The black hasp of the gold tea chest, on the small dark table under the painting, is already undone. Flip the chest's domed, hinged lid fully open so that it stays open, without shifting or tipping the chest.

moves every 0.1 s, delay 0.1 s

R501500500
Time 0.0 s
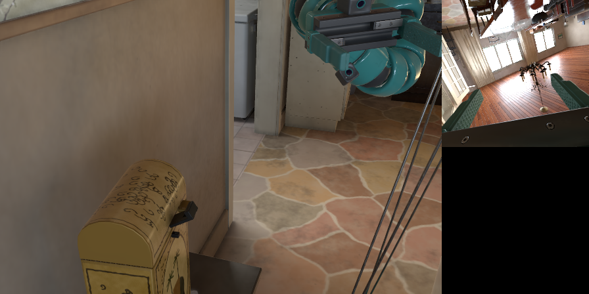C527 R546533373520507402598493520110e570562459

R499503501501500502500
R496508502503500505493
R492514504505501508500
R488520506507501512493
R486524507509501515500
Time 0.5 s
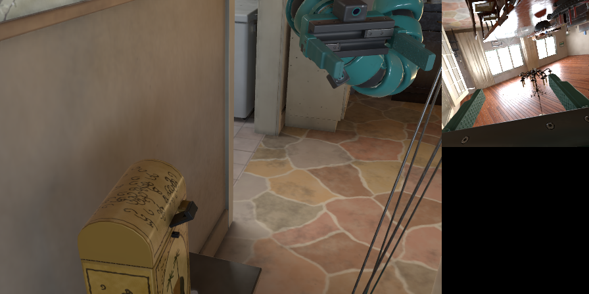C527 R543539374518516403598503519097e567563460

R485526507510501516495
R484526508510501516500
R484526508511501516494
R484526509512500516500
R484526510512500516495e486501508
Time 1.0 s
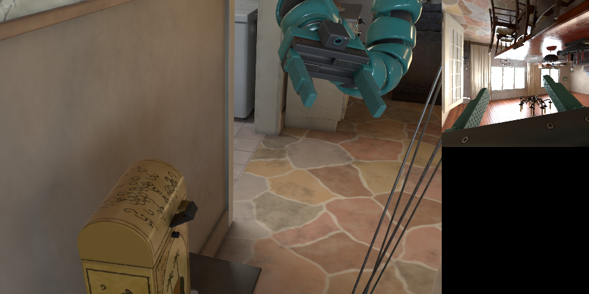C527 R534553379508539408594528521086e561564464

R485525511512499515500e487501509
R486525512512499515495e489500507
R486525513513499515500
R487525514513498514494
R487524514513498514500
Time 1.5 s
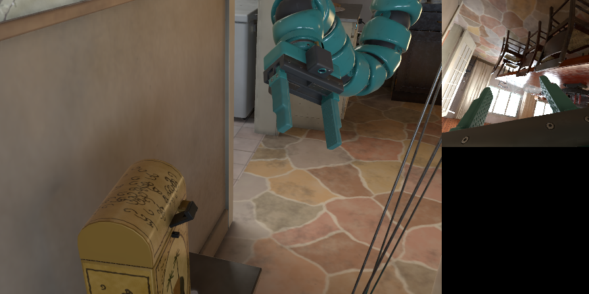C527 R526567386497560420582547531070e555564468

R487523515514497514495
R487522516514497513500
R488521517514497512495
R489521517515497512500
R488520518515496513494
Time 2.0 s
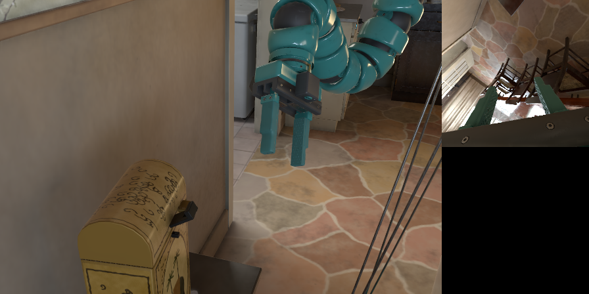C527 R519579395484576437568554549060e552563471

R488518518515496512500
R489518519515496512495
R489517519515496512500e497497505
R489517519516496511495
R489516520516496511500
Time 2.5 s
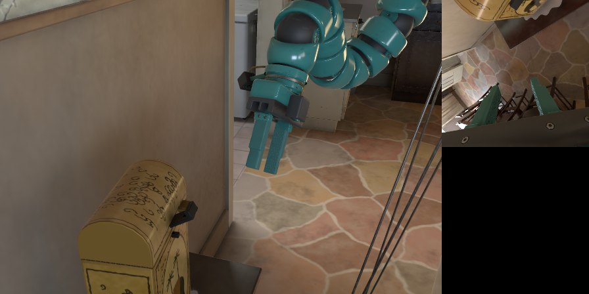C527 R512589405471586459551551569044e551562473

R489516520516496510500
R489516520516496510500
R488515520516495510500e501498503
R489514519516495510500e500494506
R489513519516496510500e501494504
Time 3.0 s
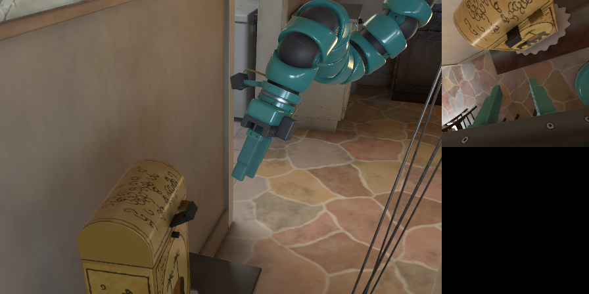C527 R506597416457589482536535586044e551561475

R489513520516496510500
R489513520516495510500
R489513520516496510500
R489514520516496510500
R490511517515496509500
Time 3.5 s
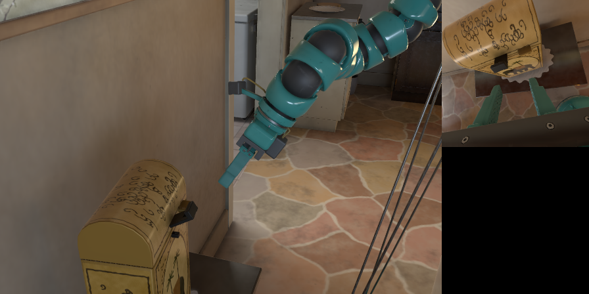C527 R499605427442582504524513596044e555562475

R493509513512496508500
R495507511509498506500
R497505508506499504500
R499502504503499502500
hold
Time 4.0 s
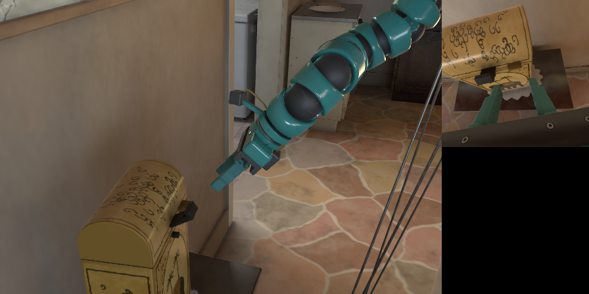C527 R496608432435575513519500598044e557565475

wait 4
R501499499
hold
hold
R501501499
R498504500
R494507500
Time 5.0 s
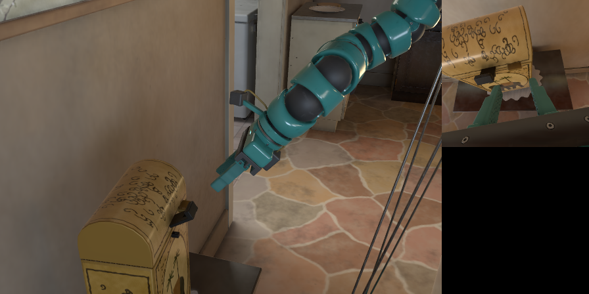C527 R496609432435575513519500598044e557565475

R489511500500501501500
R486516501
R483520503
R482521503500500500500
R482520504
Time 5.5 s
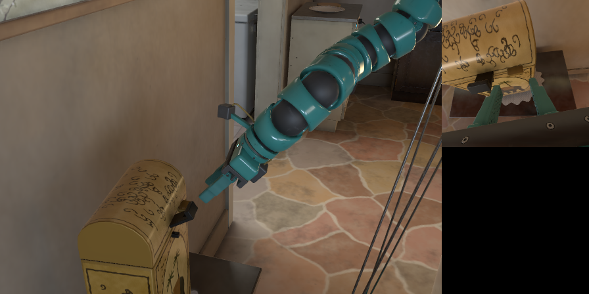C527 R488618433435574514521500598044e557569472

R484518504
R488513503
R491510502
R495506501
R498503501
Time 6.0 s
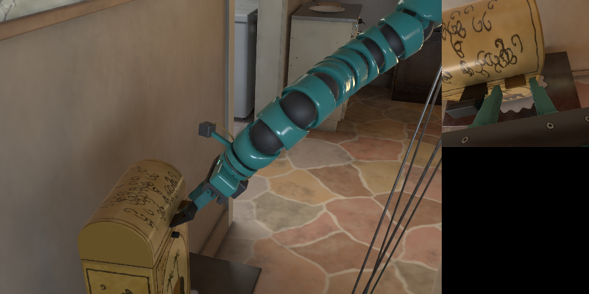C527 R481625434435574514521500598044e557571469

R500501501
R500500500500500500497
hold
R501500500
R501500500500500500497
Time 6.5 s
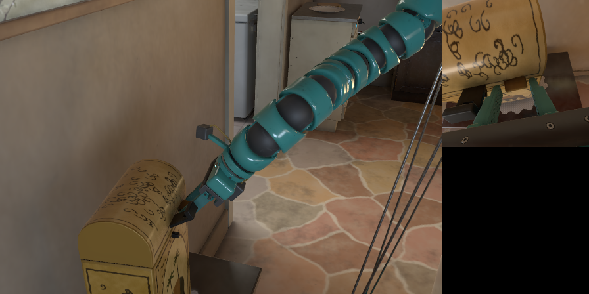C527 R481626434435574514520500598041e557571469

hold
R501499500500500500497
hold
R501499500500500500497
hold
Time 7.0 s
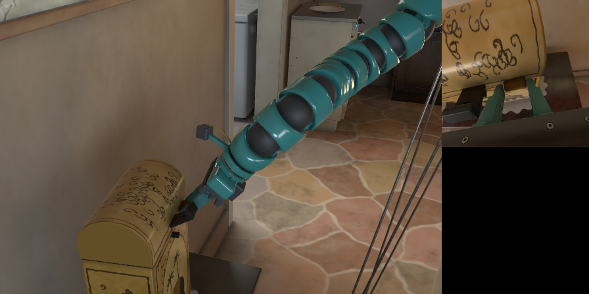C527 R481626435435574514521500598035e557571469

hold
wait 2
R500496499
R500492499
R499487500
R498483500
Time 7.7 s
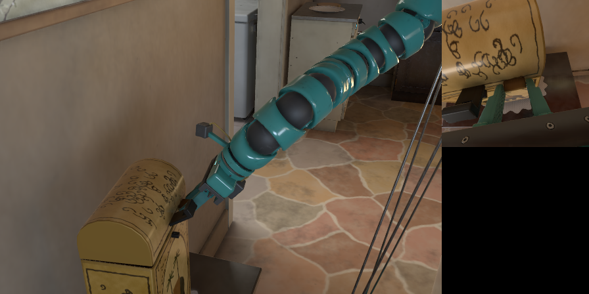C527 R481623435435575514521500598035e556570469

R495478500500500500500
R493475501500500499500
R489472502
R485470502
R482469503499500500500
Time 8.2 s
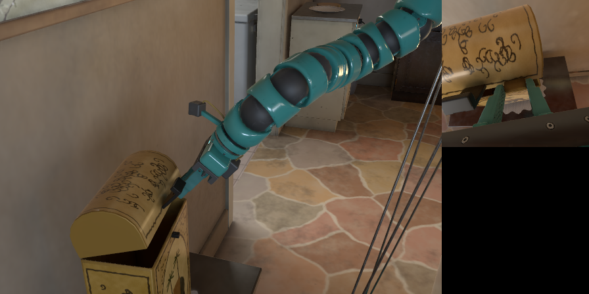C527 R477611435436576514520500598035e552562470

R479470504499500499500
R476473504500500499500e487484492
R473475505500500499500e484486489
R470477505e486482488
R468480506
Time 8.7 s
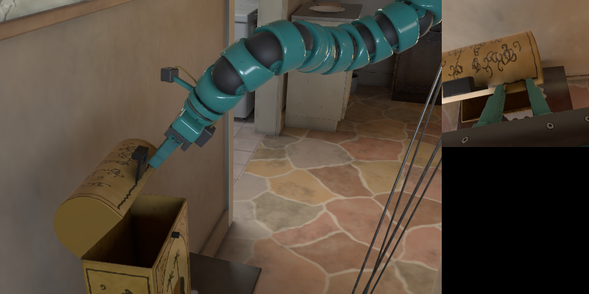C527 R464597438438577513521500598035e544553465

R468485506500500500500
R470489506500500499500
R472494505
R474497505500500500500
R478499504
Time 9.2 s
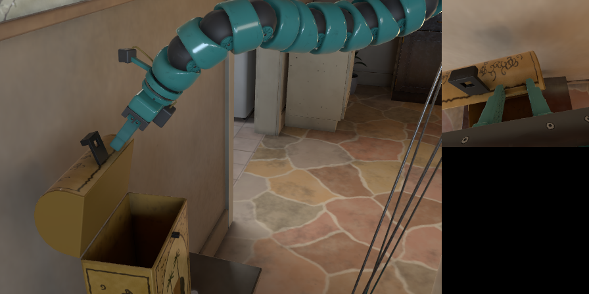C527 R447592442439578513520500598035e536539456

R479500504500500500500
R483501503
R487502503
R491501501
R493501501
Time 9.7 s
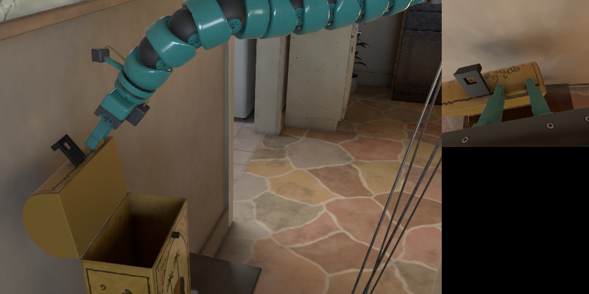C527 R436593444440579513520500598035e527533455

hold
hold
hold
R502499499500500500509
R501499499
